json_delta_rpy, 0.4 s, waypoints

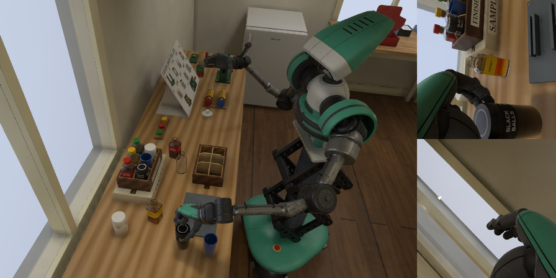R 437 -260 385, 31 95 10, 89 -33 31, 96, tips 15 -12 123, 21 106 124, 4 106 125, -13 107 122, -28 104 102. L 636 430 134, 42 21 -88, -43 90 0, 44, tips 15 -16 125, 24 -75 126, 6 -75 126, -10 -40 60, -21 -39 55. Base. Camera 662 1021 1061, -11 -75 -66, -99 11 5

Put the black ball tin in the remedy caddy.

{"right": {"position": {"x": -0.4, "y": -0.4, "z": 0.0}}, "left": {"position": {"x": -29.0, "y": -61.7, "z": 65.3}, "rotation": {"roll": -0.2, "pitch": 0.2, "yaw": -3.6}, "grip": 0.31, "thumb": {"thumb_x": 0.7, "thumb_y": -15.5, "thumb_z": -2.2}, "index": {"index_x": -1.0, "index_y": 8.3, "index_z": -1.2}, "middle": {"middle_x": -0.1, "middle_y": 8.3, "middle_z": -2.0}, "ring": {"ring_x": 0.0, "ring_y": -1.0, "ring_z": -3.0}, "little": {"little_x": 0.0, "little_y": 0.0, "little_z": -2.0}}}
